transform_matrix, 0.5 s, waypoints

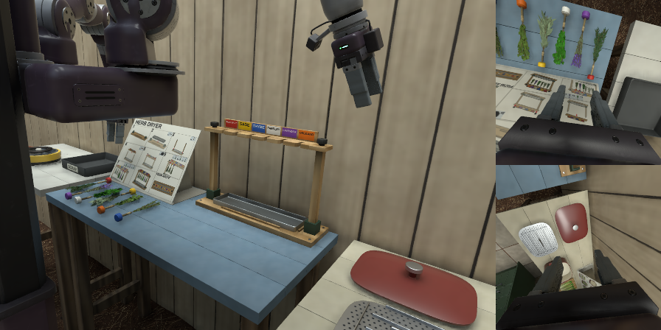R 364 -490 1263, 31 -31 -90, 95 0 32, 60. L 403 498 1018, -13 0 -99, -2 100 0, 48. Base. Camera -292 -669 1277, 79 56 -26, 59 -81 5
right matrix: 0.099 0.947 0.307 0.364 0.952 0.000 -0.307 -0.490 -0.290 0.322 -0.901 1.263; gripper: 0.060
left matrix: -0.991 -0.017 -0.130 0.403 -0.017 1.000 -0.004 0.498 0.130 -0.001 -0.992 1.018; gripper: 0.048
base: 0.000 0.000 0.000

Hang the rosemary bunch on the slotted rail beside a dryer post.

right matrix: 0.099 0.947 0.305 0.364 0.951 -0.001 -0.308 -0.489 -0.291 0.321 -0.901 1.263
left matrix: -0.991 -0.017 -0.130 0.404 -0.016 1.000 -0.005 0.498 0.130 -0.003 -0.992 1.018
base: -0.002 0.054 -0.003
